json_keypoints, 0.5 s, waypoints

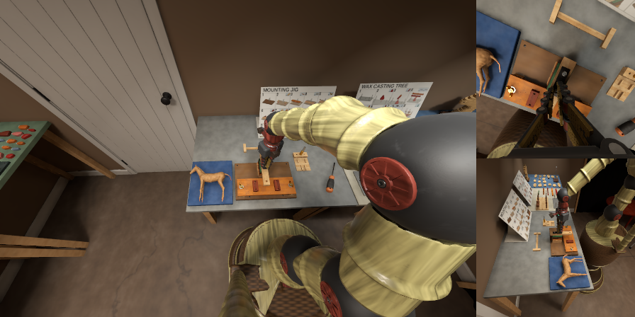R 420 60 133, -1 0 -100, 47 -88 0, 7. Base. Head 0 58. Camera 44 193 805, 52 0 -85, 0 -100 0
{"arm": {"points": [420.3, 60.0, 253.0, 413.2, 71.9, 133.1, 426.0, 47.9, 133.0]}, "base": [0.0, 0.0, 0.000], "head": [-0.003, 1.020]}

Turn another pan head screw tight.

{"arm": {"points": [418.8, 58.4, 254.4, 400.2, 58.7, 134.5, 436.2, 58.3, 134.4]}, "base": [0.0, 0.1, 0.000]}
